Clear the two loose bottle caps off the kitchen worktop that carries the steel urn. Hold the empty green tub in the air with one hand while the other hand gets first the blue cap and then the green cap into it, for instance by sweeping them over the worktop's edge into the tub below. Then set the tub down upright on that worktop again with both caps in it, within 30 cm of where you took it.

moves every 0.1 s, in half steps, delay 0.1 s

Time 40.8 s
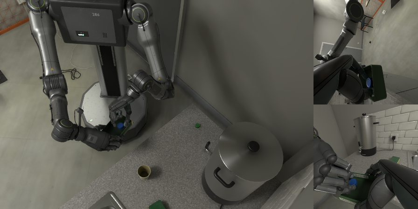C558 R457793391535576555584500446085t518504648i525607649m505607649r485607645l467605630e384777448 L467791402504579439600499504019t517470648i518418649m508447579r488450570l474451563e521812469

Li500499500m499500507r500502505l500500503
Lt501501500m499500507r500501506l501502505
L499490503m500500505r500500505l501501504
L497478504l501502503
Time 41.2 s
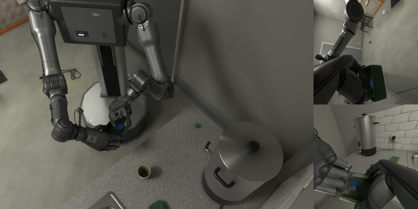C558 R458793391535576555584500446085t518504648i525607649m505607649r485607645l467605630e384777448 L467791402504579439600499504022t518472648i518415649m507448586r488452576l475453568e521812468

L504462505m500500502r500500502l500500502
Rt501519500i499492500r501497500 L514450507500498500500l500500502
L536448510500494500500t500502500i500499500
L560454514498490501500
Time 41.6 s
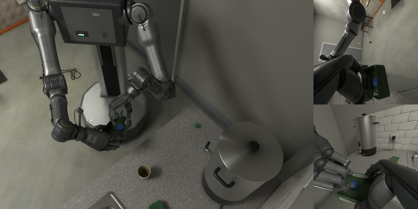C558 R457793391535576555584500446085t518504648i525607649m505608649r485607645l467605630e384777448 L468785402504580439600499505023t518472648i518415649m508449588r488452579l475453571e526806465

L584472520498486501500t500502500i500499500
L604496524497482499500
L614518526497478499500
L616534525497476499500
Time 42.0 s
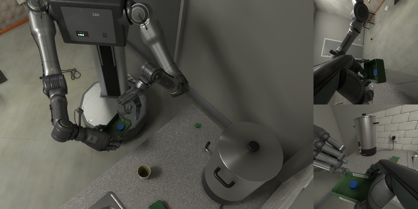C558 R458793391535576555584500446085t519505648i525607649m505608649r485607645l467605630e384777448 L483781405509579439599499514025t518474648i518414649m508448588r488452579l475453571e549798474

L616546525497476499500
L614552526497474499500
L616554525497474499500
L617554527497474499500
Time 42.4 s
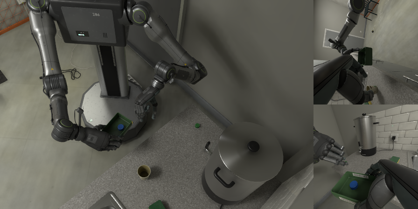C558 R457793391535576555584500446085t519505648i525607649m505608649r485607645l467605630e384777448 L504789409519578440596499529025t518475648i518414649m508448588r488452579l475453571e571791496

L617554527497476499500
L616554525497476499500
L616554525497474499500
L616554525496474497500
